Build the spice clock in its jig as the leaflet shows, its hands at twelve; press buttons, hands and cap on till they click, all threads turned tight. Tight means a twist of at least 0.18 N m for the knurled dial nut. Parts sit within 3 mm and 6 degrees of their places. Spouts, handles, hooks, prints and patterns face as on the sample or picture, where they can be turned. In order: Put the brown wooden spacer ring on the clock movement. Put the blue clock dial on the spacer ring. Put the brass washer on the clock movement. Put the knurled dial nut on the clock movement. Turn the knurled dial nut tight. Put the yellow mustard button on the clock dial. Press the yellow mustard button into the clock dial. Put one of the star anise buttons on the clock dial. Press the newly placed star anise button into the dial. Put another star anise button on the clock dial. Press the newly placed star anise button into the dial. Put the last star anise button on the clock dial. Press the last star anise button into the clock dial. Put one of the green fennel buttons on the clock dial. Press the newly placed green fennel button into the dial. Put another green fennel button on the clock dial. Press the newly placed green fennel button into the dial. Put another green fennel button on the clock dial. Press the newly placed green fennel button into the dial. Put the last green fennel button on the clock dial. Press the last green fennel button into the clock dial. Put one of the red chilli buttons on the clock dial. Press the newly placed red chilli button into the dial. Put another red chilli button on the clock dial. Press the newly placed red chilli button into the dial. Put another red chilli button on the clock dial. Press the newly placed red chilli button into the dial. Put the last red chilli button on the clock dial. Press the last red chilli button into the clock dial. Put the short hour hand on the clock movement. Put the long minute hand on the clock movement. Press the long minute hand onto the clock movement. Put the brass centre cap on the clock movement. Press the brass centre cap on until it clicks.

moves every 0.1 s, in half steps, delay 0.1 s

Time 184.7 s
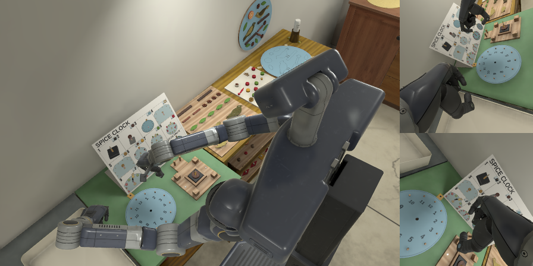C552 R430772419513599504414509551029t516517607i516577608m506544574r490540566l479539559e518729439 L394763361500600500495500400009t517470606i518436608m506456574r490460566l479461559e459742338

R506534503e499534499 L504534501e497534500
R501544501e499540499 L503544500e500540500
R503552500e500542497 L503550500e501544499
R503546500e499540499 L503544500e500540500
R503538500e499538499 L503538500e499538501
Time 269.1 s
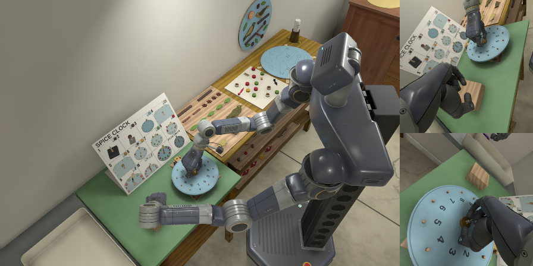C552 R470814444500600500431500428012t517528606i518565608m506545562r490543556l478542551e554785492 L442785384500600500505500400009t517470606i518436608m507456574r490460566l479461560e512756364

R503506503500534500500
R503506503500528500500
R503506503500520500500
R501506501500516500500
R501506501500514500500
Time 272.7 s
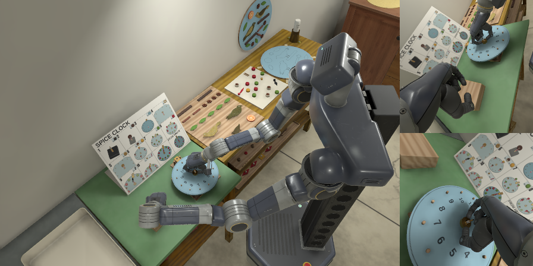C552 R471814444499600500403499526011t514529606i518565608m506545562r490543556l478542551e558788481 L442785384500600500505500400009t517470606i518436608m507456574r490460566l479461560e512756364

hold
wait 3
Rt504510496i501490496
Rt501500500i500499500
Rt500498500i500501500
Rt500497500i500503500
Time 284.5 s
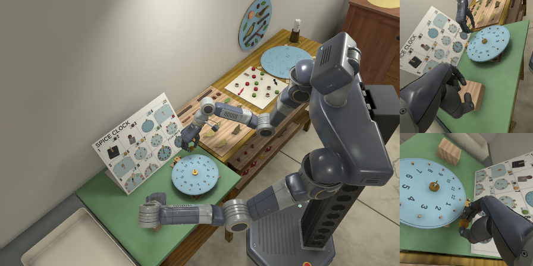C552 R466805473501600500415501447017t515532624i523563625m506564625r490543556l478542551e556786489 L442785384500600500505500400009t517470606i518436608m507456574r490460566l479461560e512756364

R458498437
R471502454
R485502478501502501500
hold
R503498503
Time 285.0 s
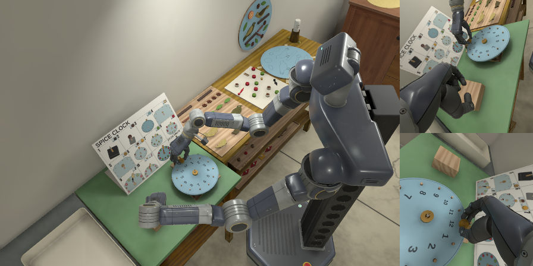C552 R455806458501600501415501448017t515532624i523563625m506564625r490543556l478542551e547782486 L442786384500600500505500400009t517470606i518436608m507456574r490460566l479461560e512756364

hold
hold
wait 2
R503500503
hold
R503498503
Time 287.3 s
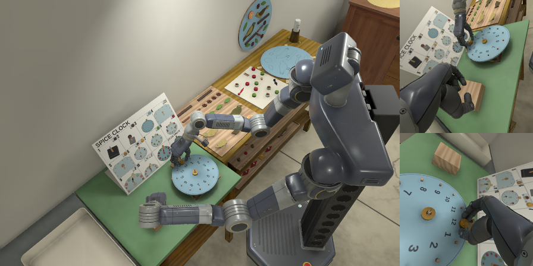C552 R456810459500600499415500448025t515528624i524568625m506568625r490543556l478542551e549783486 L442785384500600500505500400009t517470606i518436608m507456574r490460566l479461560e512756364

R501490501t500498500r500499505l500498504
R500484500m500501500r500499503l501499506
R497478497r500498503e485490508
R493478493t500499500r500498503l501500504
R481488488r500499503
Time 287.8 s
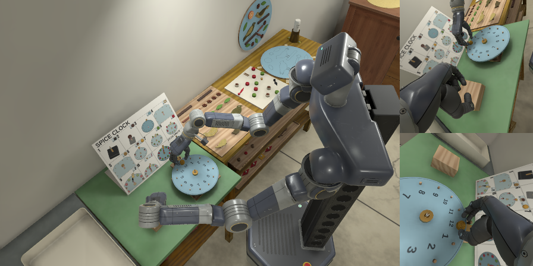C552 R455806458500600499414500448027t515526624i524568625m506569625r490540563l479539558e547782487 L442785384500600500505500400009t517470606i518436608m507456574r490460566l479461560e512756363

R472500483
R481512488r500501501
R496520496r500501501
R503522500r500501501
R504530501
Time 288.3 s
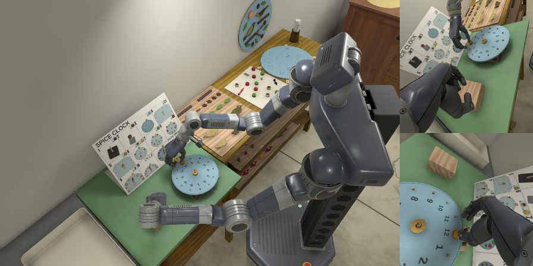C552 R450806455500600499414499448029t515524624i524568625m506569625r490540565l479539560e543779486 L442785384500600500505500400009t517470606i518436608m507456574r490460566l479461560e512756364

R504530501t501501501
hold
hold
hold
R506510503
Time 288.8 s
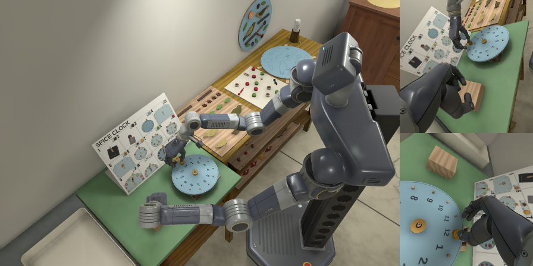C552 R450807456500600500414500448029t514524624i524568625m506569625r490540566l479539560e542779486 L443785384500600500505500400009t517470606i518436608m507456574r490460566l479461560e512756364

R507490504t501499501i500503500m500502500
R515474519499502501500t501497501
R526466540
R541478565499506501500t500499499
R553492584500508500500
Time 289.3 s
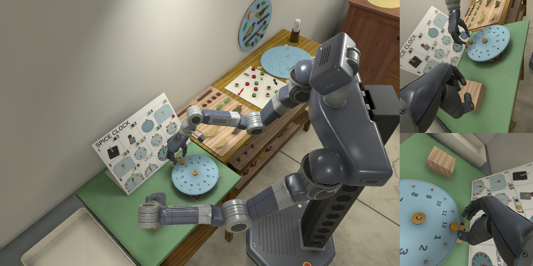C552 R453802462500600500414500449033t515523625i524571625m506571625r490540566l479539560e544780487 L442785384500600500505500400009t517470606i518436608m507456574r490460566l479461560e512756364

R555502594500510500500
R552506594500514500500
R552508594500514500500
R553506593501514499500
R553506593501514499500
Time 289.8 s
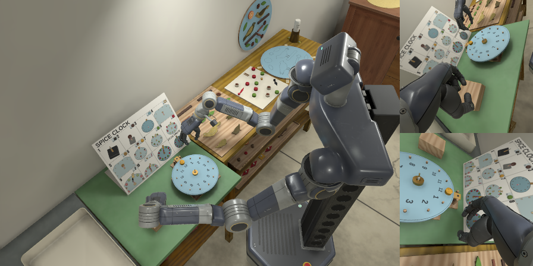C552 R468803487499600499408499460033t515523624i524571625m506571625r490540566l479539560e558787491 L442785384500600500505500400009t517470606i518436608m507456574r490460566l479461560e512756363

R555506594500514500500
R555506594500514500500
R553506593501514499500
R552508591501514499500
R552508591500514500500
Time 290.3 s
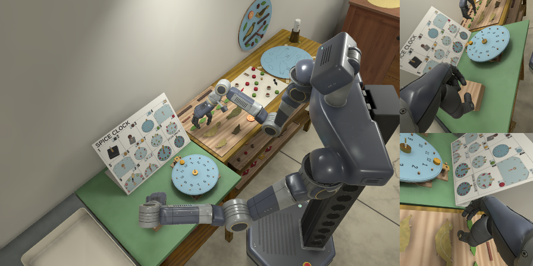C552 R483805513500600500404500473033t515523624i524571625m506571625r490540566l479539560e567789492 L442785384500600500505500400009t517470606i518436608m507456574r490460566l479461560e512756364

R553506593500514500500
R553506593501514499500
R553506593501514499500
R553506593500514500500
R553504593500514500500
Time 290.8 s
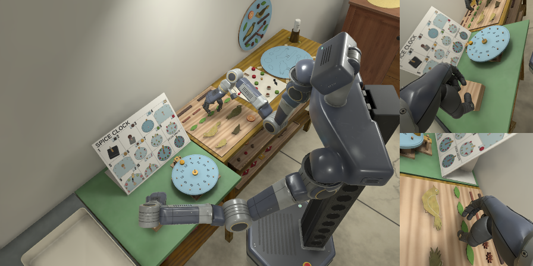C552 R497807539500600500401500486033t515523624i524571625m506571625r490540566l479539560e569789495 L442785384500600500505500400009t517470606i518436608m507456574r490460566l479461560e512756364

R555506591501514499500
R555506591501514499500
R553506593500514500500
R553506593500514500500
R552506591501514499500
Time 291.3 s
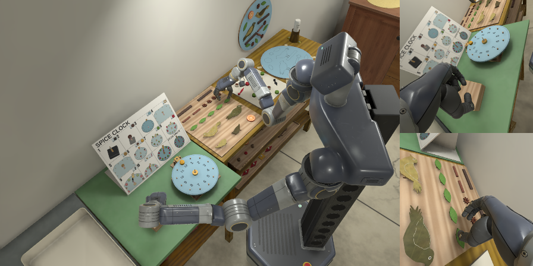C552 R512809565500600499400500500033t515523624i524571625m506571625r490540566l479539560e568787504 L442785384500600500505500400009t517470606i518436608m507456574r490460566l479461560e512756364

R555504591501514499500
R555504591500514500500
R553504590501512501500
R549504586503510500500
R541504571501508499500
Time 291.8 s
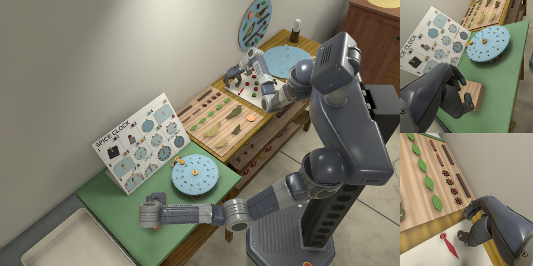C552 R526811590500600499401500512033t515523624i524571625m506571625r490540566l479539560e568780518 L442785384500600500505500400009t517470606i518436608m507456574r490460566l479461560e512756364

R532502551
R518500525501502501500
hold
hold
hold
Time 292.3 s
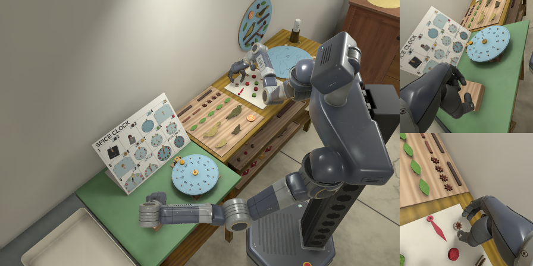C552 R531812600500600499401500515033t515523624i524571625m506571625r490540566l479539560e570774526 L442785385500600500505500400009t517470606i518436608m507456574r490460566l479461560e512756364

hold
R501498499
hold
R501496496
hold
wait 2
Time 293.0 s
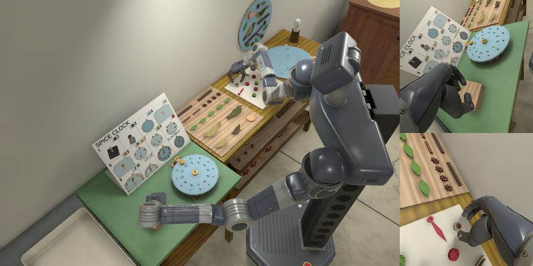C552 R531812600500600500401500515033t515523624i524571625m506571625r490540566l479539560e570775526 L442785384500600500505500400009t517470606i518436608m507456574r490460566l479461560e512756364

R501514499
R503528497501500499500
R504530496
R501524499
R501516499
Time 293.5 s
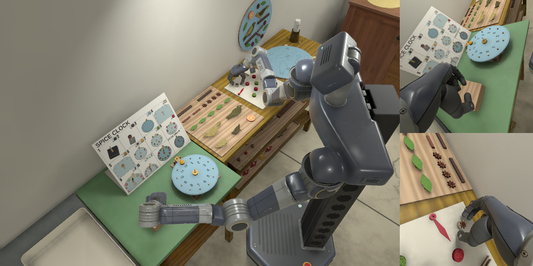C552 R532817599501600500401501515033t515523624i524571625m506571625r490540566l479539560e570775525 L442785385500600500505500400009t517470606i518436608m507456574r490460566l479461560e512756364

R503508500
hold
hold
Rt500503500i500497500m500497500
Rt500511500i500489500m500489500
Ri500489500
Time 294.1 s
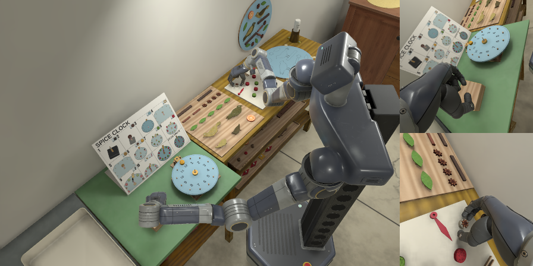C552 R532819600501600500401501515030t515524624i524569625m506569625r490540566l479539560e570776525 L442785384500600500505500400009t517470606i518436608m507456574r490460566l479461560e512756364

Rt500504500i500499500m500499500
Rt500508498i499498499m500498499r500500498l500500498
Rt501513496i499496498m500495497r500500497
R500496494i499494498r500500497l501500497
R497478483t501512496i499492498m500492497r500500497
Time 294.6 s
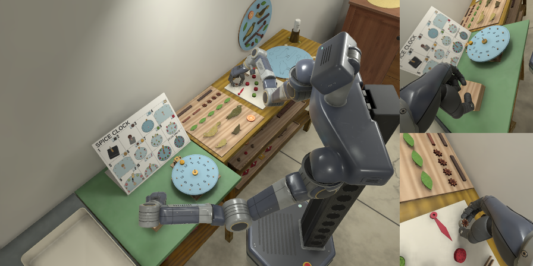C552 R532819599501600500401501515017t516532624i524564625m506564625r490540563l479540558e570776525 L442785384500600500505500400009t517470606i518436608m507456574r490460566l479461560e512756364

R492462465500498500500r500500497l501501498
R482464437m500493498r500500497l500500498
R474476410500496500500r500500497l500500498
R471486399
R471490399499494501500r500501497l500501498
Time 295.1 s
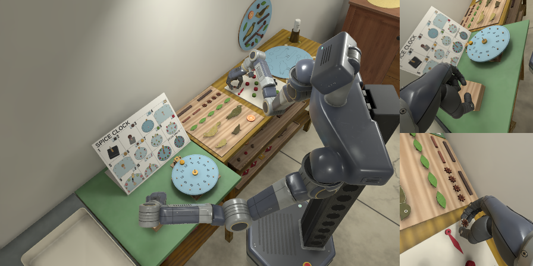C552 R527812584501600501401501513016t515532624i524563625m506563625r490540559l479540554e570782515 L442785384500600500505500400009t517470606i518436608m507456574r490460566l479461560e512756363

R471492399499494501500
R469494401500494500500
R469494401500494500500r500501499l500501498
R471494399499494501500
R471492399497494500500
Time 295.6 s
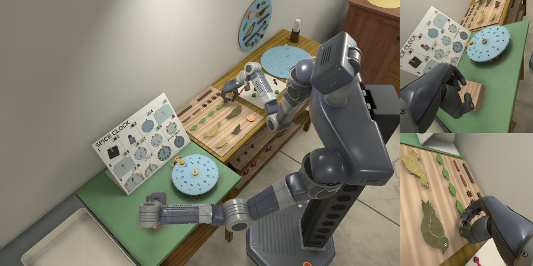C552 R518810556500600501400500508016t515532624i524563625m506563625r490541557l478541552e573790496 L442785384500600500505500400009t517470606i518436608m507456574r490460566l479461560e512756364

R469492401497494500500r499501499
R469494401500494500500
R471494402500494500500
R471492402499494501500
R469494401499496501500
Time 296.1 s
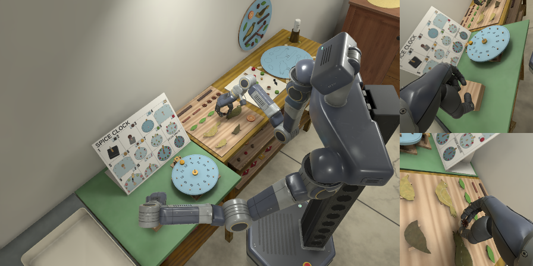C552 R509809529500600501400500502016t515532624i524563625m506563625r490542556l478542551e581793483 L442785384500600500505500400009t517470606i518436608m507456574r490460566l479461560e512756364

R471494399500496500500
R472492401500494500500
R471492402499494501500
R471494402499494501500
R469494401500494500500
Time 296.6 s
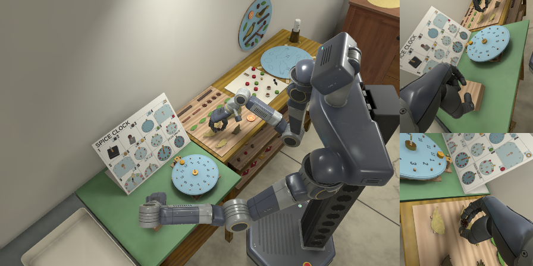C552 R500807501500600500400500497016t515532624i524563625m506563625r490542556l478542551e587793478 L442785384500600500505500400009t517470606i518436608m507456574r490460566l479461560e512756364

R469494401500494500500
R471492402499494501500
R471492402499494501500
R471494402
R472496409500498500500
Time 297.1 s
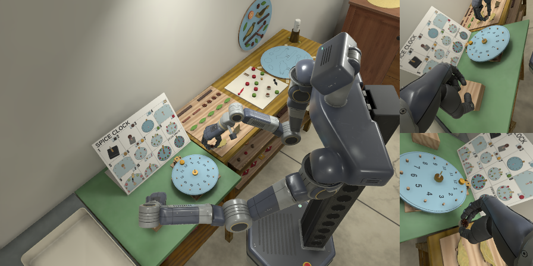C552 R491805473500600500400500492016t515532624i524563625m506563625r490542556l478542551e585793481 L442785384500600500505500400009t517470606i518436608m507456574r490460566l479461560e512756364

R479500426500498500500
R485502448e471498511
R493502475499498501500
R500500494
hold
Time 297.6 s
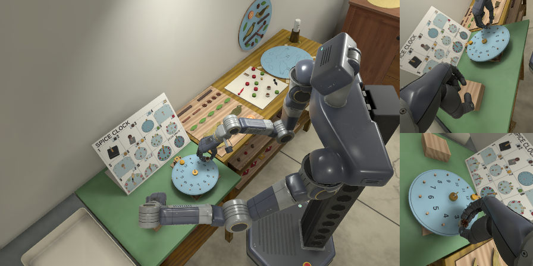C552 R486806458500600501400500490016t515532624i524563625m506563625r490542556l478542551e576793484 L442786384500600500505500400009t517470606i518436608m507456574r490460566l479461560e512756364

hold
hold
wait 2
R502500504
hold
hold
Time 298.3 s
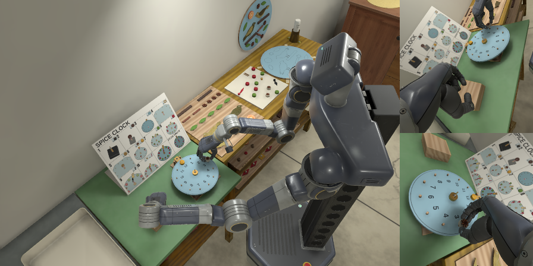C552 R486806459500600500401500490016t515532624i524563625m506563625r490542556l478542551e577793484 L442785384500600500505500400009t517470606i518436608m507456574r490460566l479461560e512756364

hold
R503506500499500499500
R504512498
R506514500
R503510500
R501508501
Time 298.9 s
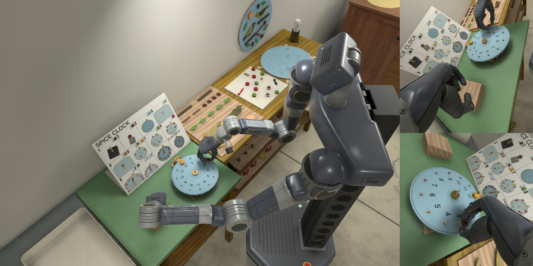C552 R487808459501600500401501490016t515532624i524563625m506563625r490542556l478542551e578793483 L442785384500600500505500400009t517470606i518436608m507456574r490460566l479461560e512756364

R501508501t501509498i499495499m500495498r500501500
Rt500503499i500498499m500498499r500501500
Rt500499500i500501500m500501500r500499500
Rt500498500i500502500m500502500r500499500
Rt500497500i500503500m500503500
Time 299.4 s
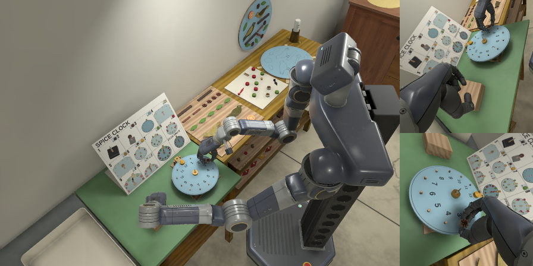C552 R486810459501600500400500490019t515530624i524565625m506564625r490542556l478542551e579793483 L442785384500600500505500400009t517470606i518436608m507456574r490460566l479461560e512756364

Ri500503500m500503500
hold
Rt500499500m500502500r500499502l500499502
Rt500498500r500499503l500499503
Rr500499507l501497504
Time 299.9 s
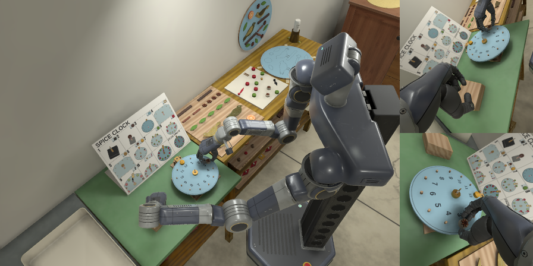C552 R487810459500600500401500490025t515527624i524568625m506568625r490541557l478541552e579793483 L442785384500600500505500400009t517470606i518436608m507456574r490460566l479461560e512756364

Rl501499505
hold
Rr500500502l500500503
Rt500503500i500496500m500496500r500500503l500500503
Ri500495500m500495500
